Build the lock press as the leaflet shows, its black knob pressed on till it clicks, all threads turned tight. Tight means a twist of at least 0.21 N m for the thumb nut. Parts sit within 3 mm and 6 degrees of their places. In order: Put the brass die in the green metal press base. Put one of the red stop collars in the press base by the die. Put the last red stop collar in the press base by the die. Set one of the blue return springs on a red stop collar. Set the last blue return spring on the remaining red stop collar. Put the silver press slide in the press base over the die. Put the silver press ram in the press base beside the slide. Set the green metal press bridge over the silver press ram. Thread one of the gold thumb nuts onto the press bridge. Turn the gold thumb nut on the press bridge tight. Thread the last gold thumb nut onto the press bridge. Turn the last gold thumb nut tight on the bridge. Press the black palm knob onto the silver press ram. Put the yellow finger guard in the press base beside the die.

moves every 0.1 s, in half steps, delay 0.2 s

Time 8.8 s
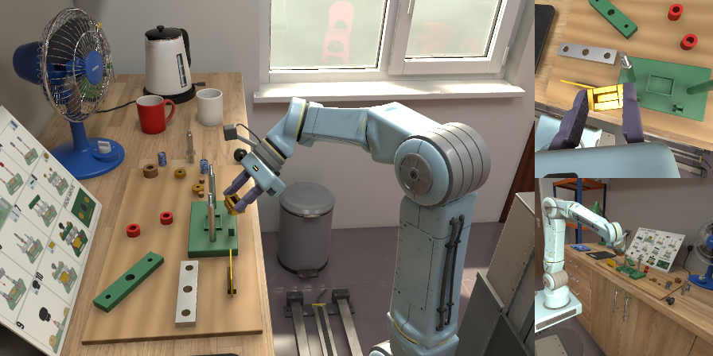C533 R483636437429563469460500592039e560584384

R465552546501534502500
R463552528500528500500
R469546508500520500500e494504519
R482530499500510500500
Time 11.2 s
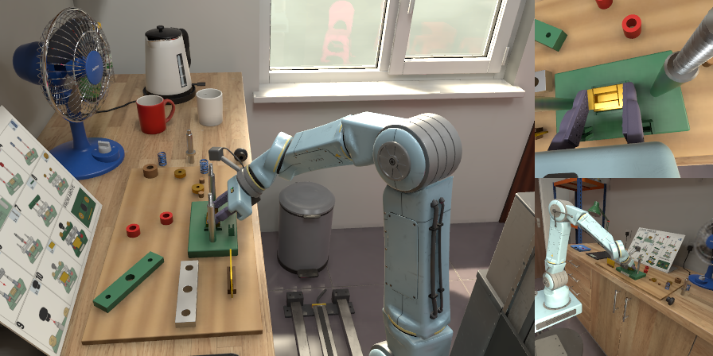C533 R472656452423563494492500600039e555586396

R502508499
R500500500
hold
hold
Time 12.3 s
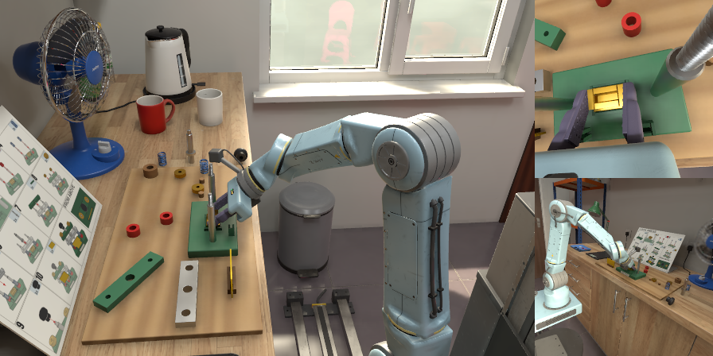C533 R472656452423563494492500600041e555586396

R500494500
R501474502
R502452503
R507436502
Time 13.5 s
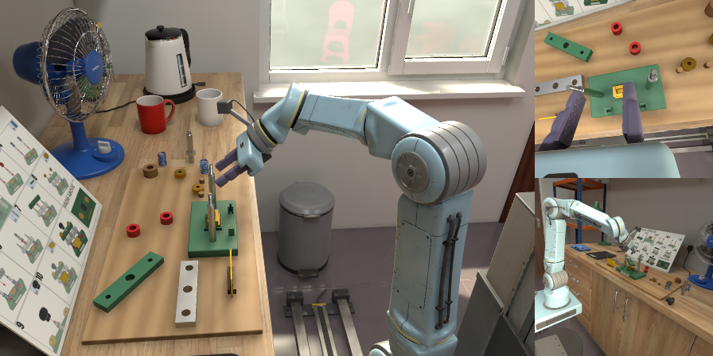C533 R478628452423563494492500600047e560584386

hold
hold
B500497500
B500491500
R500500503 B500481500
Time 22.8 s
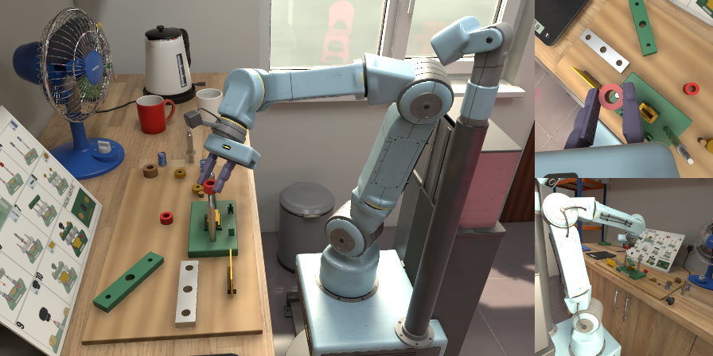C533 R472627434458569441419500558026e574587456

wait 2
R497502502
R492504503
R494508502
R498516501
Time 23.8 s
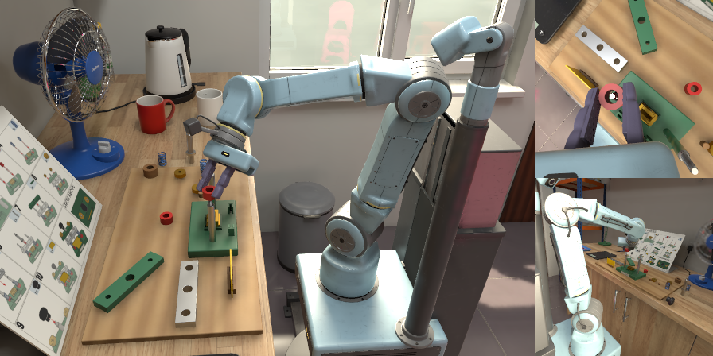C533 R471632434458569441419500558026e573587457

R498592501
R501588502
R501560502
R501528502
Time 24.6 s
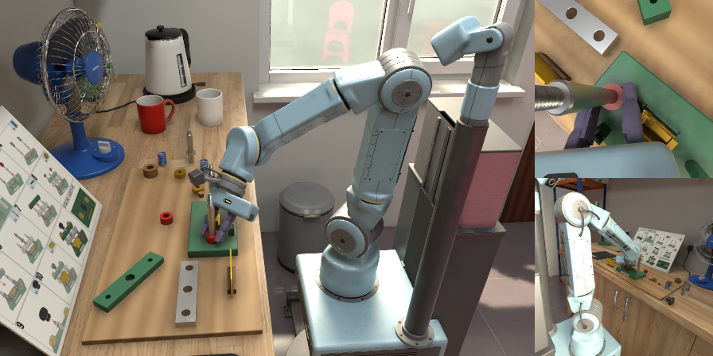C533 R471658434458569441419500558026e565585463

R498500501500500500508
hold
hold
R506486508500498500500
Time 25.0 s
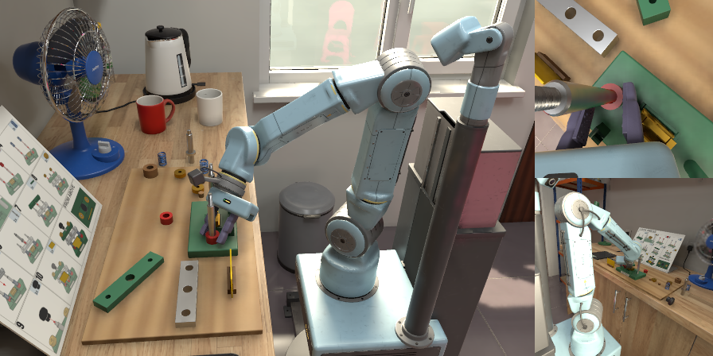C533 R471658434458569441419500558035e565585463

R514466525
R518438527500496500500
R511414514498490501500
R499400506497486502500
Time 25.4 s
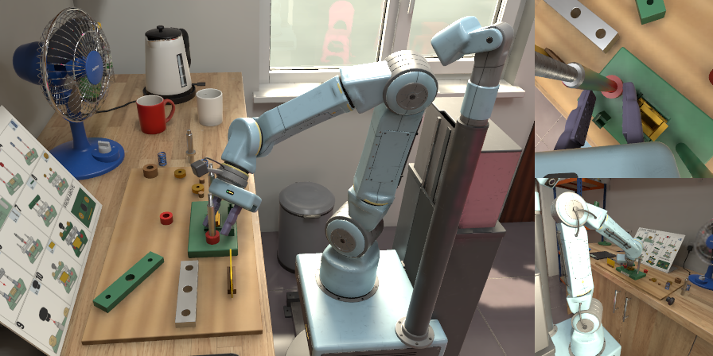C533 R473653437459569441418500557034e568585461

R490398507497484502500
R470416517498484501500
R441450534498484501500
R419484548496484501500
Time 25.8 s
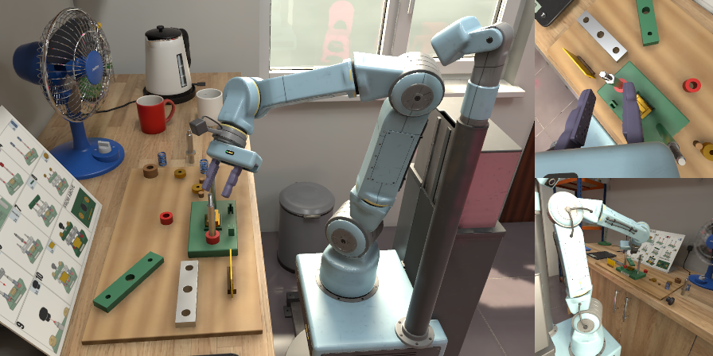C533 R472631440464568435412500548035e571586461

R416510551496486501500
R417530550497486502500
R420544547497484502500
R437562540496484501500
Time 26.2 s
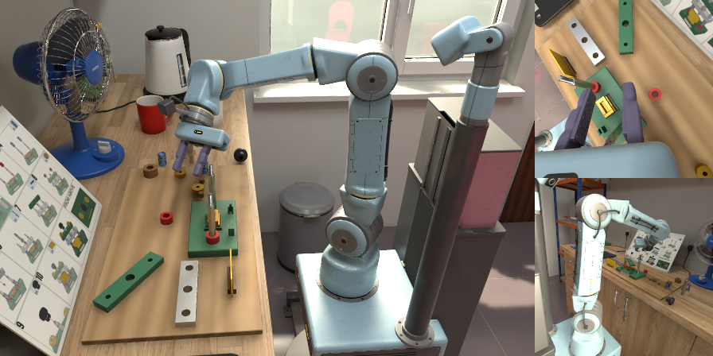C533 R455629450472566430407500538034e553584473

R461582524496486501500
R483584510497488502500e450516540
R495574504498492501500
R501550502500496500500
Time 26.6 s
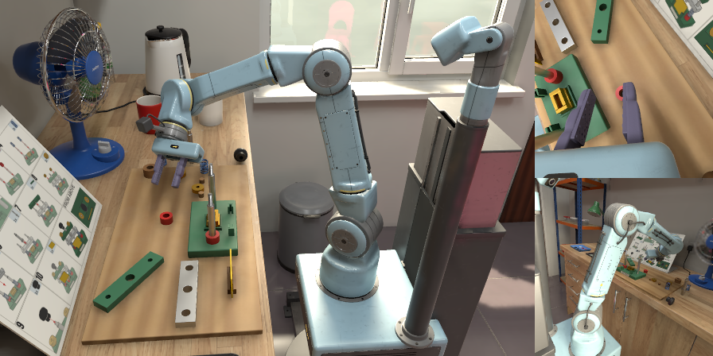C533 R443645457480564425404500526034e533587486

R502524499500498500500
R498508501
hold
R500500500
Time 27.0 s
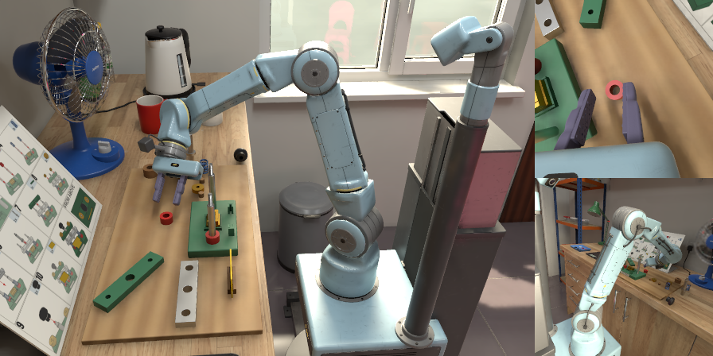C533 R443654457482563424403500523034e527589490

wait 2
R498516494500500500507
R497530490
R499536488
R502532489
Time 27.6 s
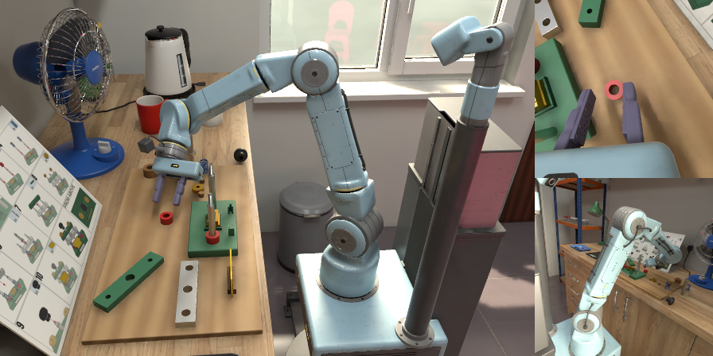C533 R443655457482563424403500523037e527589490

R503524490
R502514493
R503506498
hold
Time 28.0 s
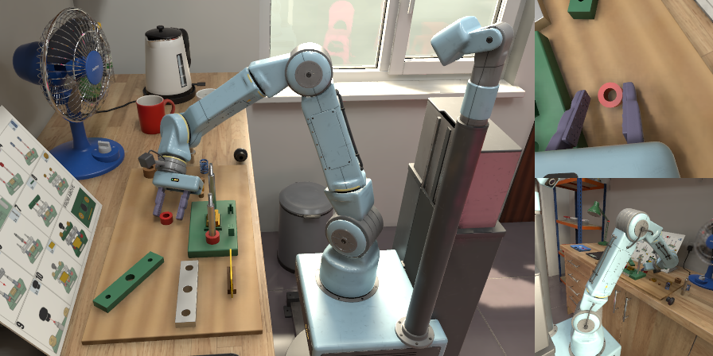C533 R443662454482563424403500523041e524590491

R500500500
hold
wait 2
R500500500500500500480
hold
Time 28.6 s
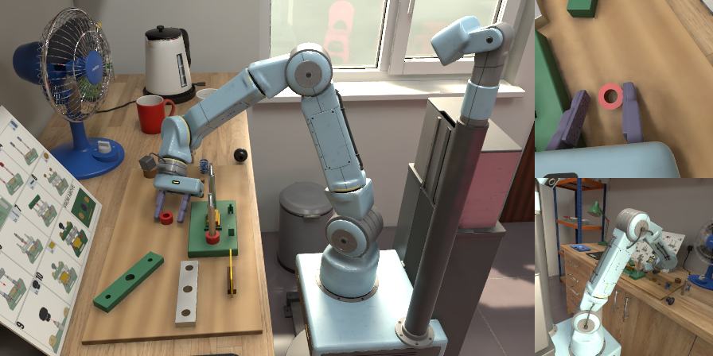C533 R443663454482563424403500523041e524590491

hold
hold
R500500500500500500491
hold
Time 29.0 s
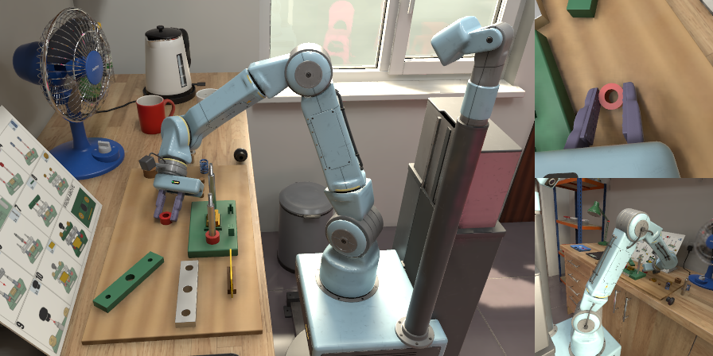C533 R443663454482563424403500523027e524590491

hold
hold
R500466500
R500430500
R506410501500502500500
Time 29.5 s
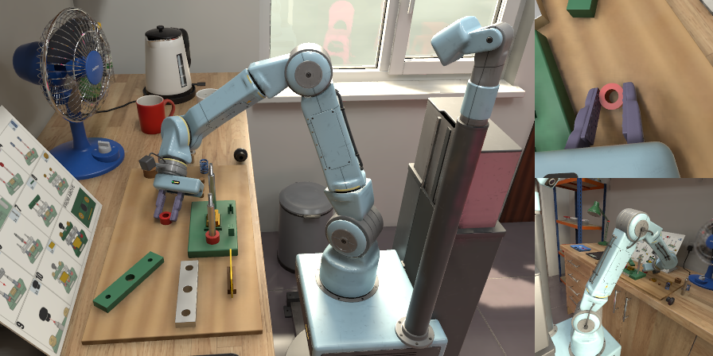C533 R443663454482563424403500523026e524590491

R507406502
R525406506500502500500
R544414509
R561426512
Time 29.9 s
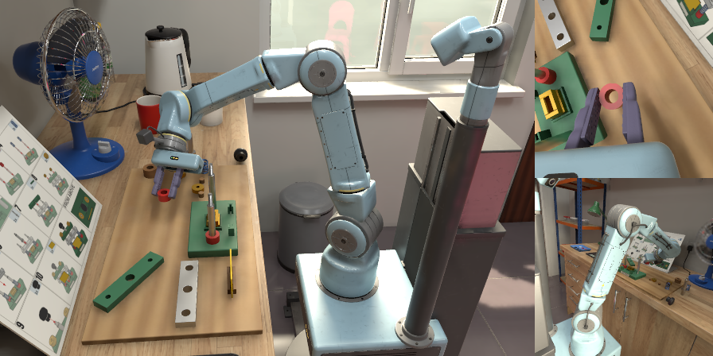C533 R444645454481563425403500524026e531587487

R572436516500502500500
R582444519
R579458516
R552496513
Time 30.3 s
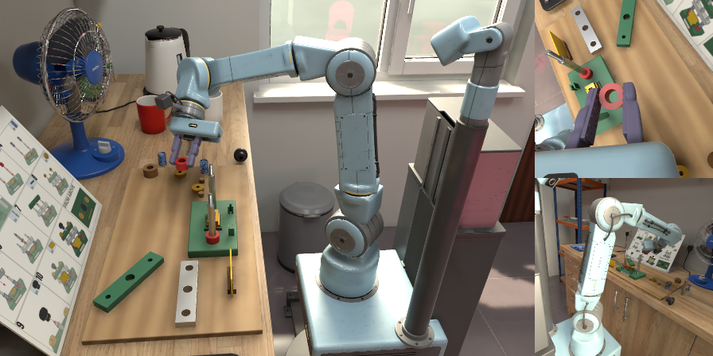C533 R457628457480563425403500526026e546584478

R522530506500500500500
R504532502
R503514500
hold
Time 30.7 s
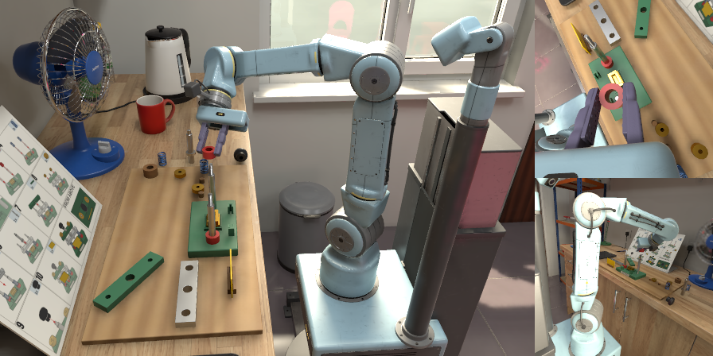C533 R468625460479563425404500526026e556584472

hold
hold
R500504500
R500506500
R499512498
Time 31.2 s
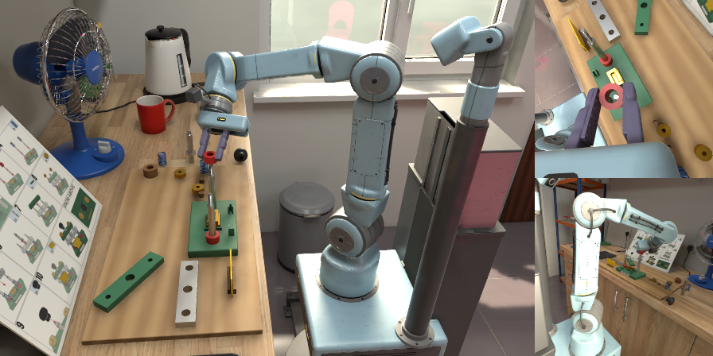C533 R469627460479563425404500526026e556584472

R500518500
R500532500
R500550500
R500568500
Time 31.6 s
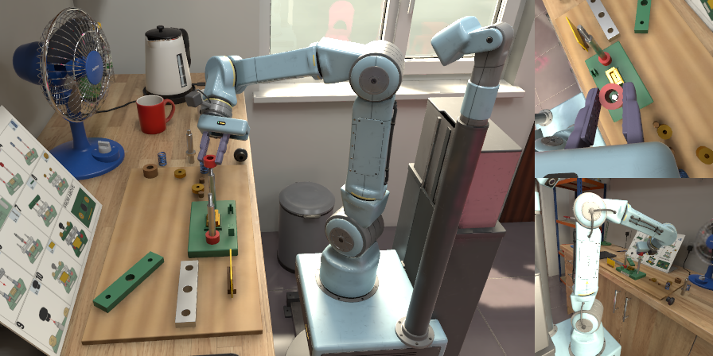C533 R469630460479563425404500526026e556584472

R500582500
R500590500
R500588500
R501560502
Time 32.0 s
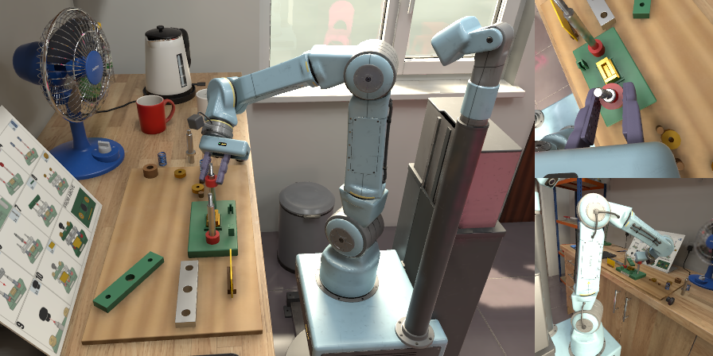C533 R469644460479563425404500526026e552584475

R501528502
hold
hold
R500500500
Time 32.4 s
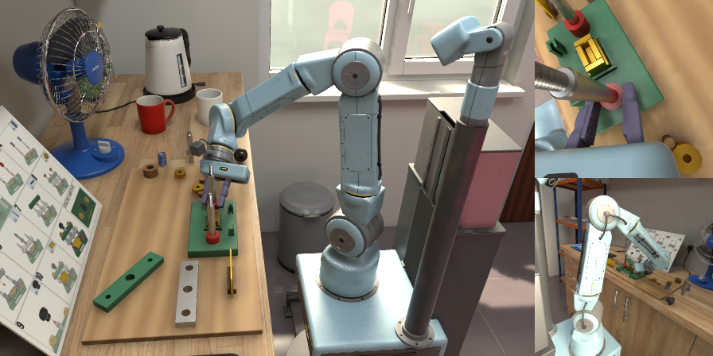C533 R469658460479563425404500526026e547584478

hold
R500500500500500500510
R500500500500500500508
hold
hold
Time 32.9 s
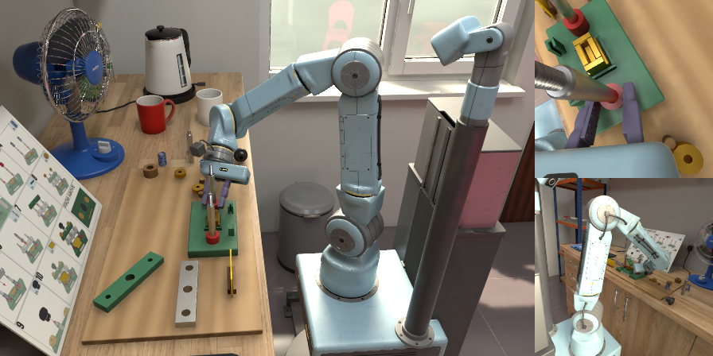C533 R469658460479563425404500526029e547584478

R500498503
R502484523500504500500
R502470546500508500500
R498472561500520500500
R492482566499530498500
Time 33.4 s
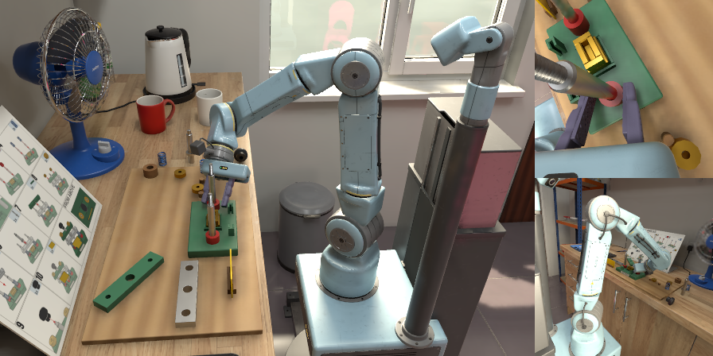C533 R469656462479563426404500527034e548584478

R489486568500536500500
R487488570500536500500
R488490571500536500500
R487490572500538500500
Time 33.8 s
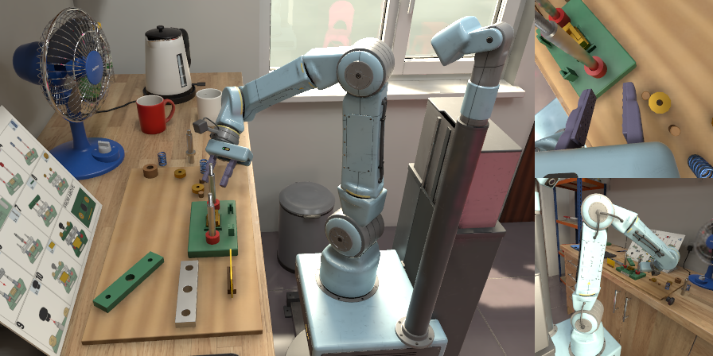C533 R468651476464563431411500546034e551584477

R488490571500538500500
R488490571501536502500
R488488571501536502500
R490490570500536500500
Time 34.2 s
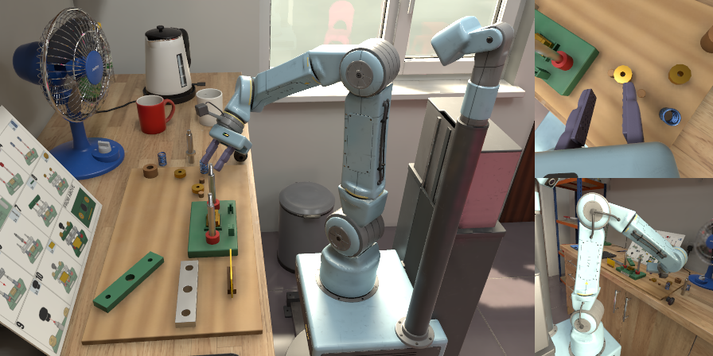C533 R465649492447563444428501569034e553584477

R492502559500528500500
R492514546500520500500
R496512528500512500500
R498504511
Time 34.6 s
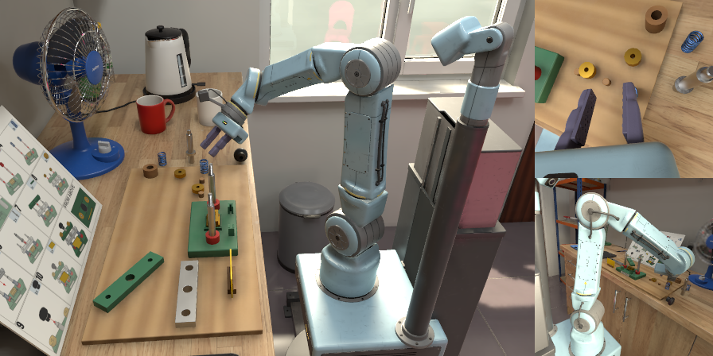C533 R463648507434563459447500585034e553584478

hold
hold
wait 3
R500500497
hold
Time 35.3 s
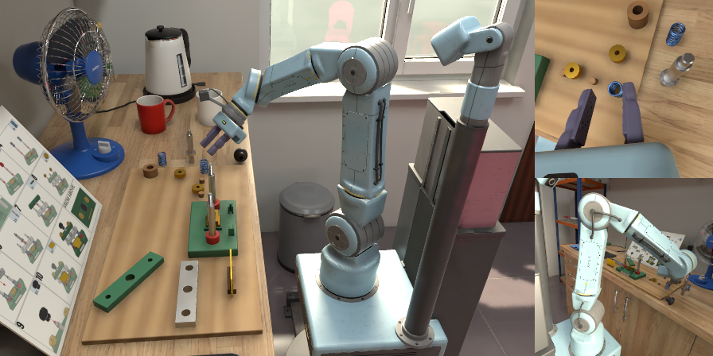C533 R462649511432563463452500588034e552584479

hold
hold
R494520499
R489538496
R490542493
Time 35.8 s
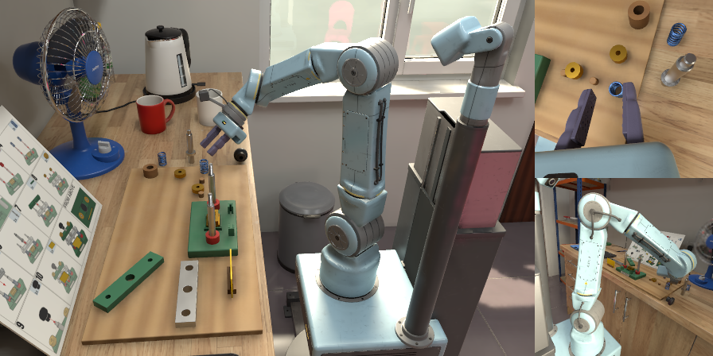C533 R462649510432563462452500588034e552584479

R493536490
R494528492
R498520494
R500508497
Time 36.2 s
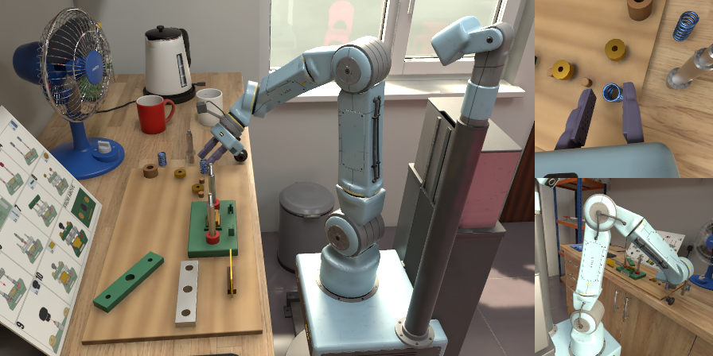C533 R460657509432563462452500588034e549584482

R499502498
hold
hold
R500500500500500500484
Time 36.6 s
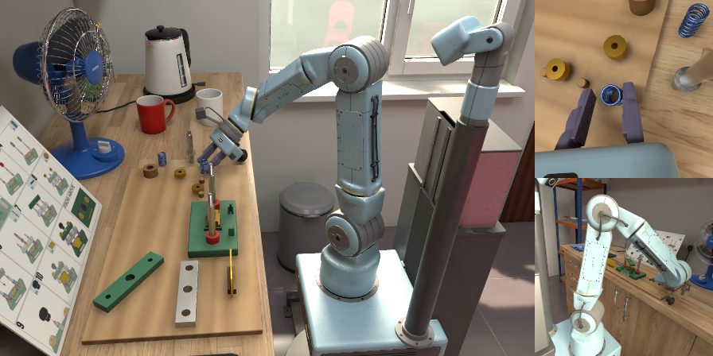C533 R460660508432563462452500588034e548584483

hold
hold
hold
R500500500500500500494
hold
